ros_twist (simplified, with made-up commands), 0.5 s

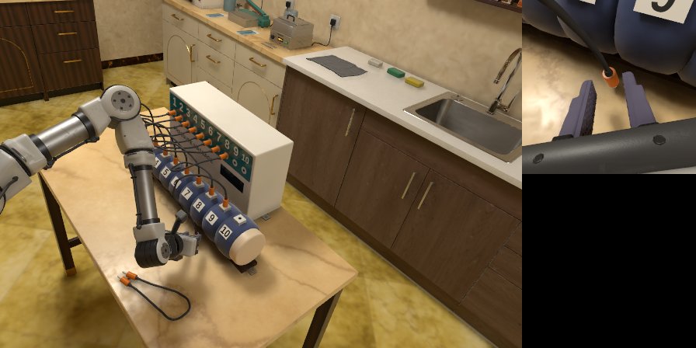R 697 -87 853, 74 39 -54, 54 -83 14, 29. Base. Camera 267 -742 1687, 58 56 -59, 75 -64 13

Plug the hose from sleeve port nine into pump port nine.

twist: {linear: {x: 0.028, y: 0.013, z: -0.021}, angular: {x: -0.01, y: -0.02, z: -0.02}}
gripper: {position: 0.029}
cmd_vel: {linear: {x: 0.000, y: 0.000}, angular: {z: 0.000}}
